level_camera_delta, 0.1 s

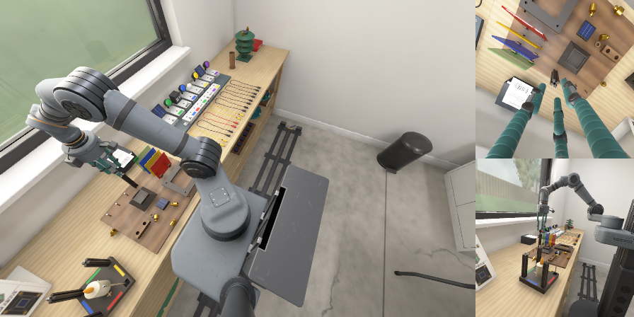R -523 650 346, 0 100 0, 76 0 -65, 40. Base. Camera 839, 0 85 53, 100 0 0

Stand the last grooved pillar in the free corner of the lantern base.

R500505500500500500500 B500500500
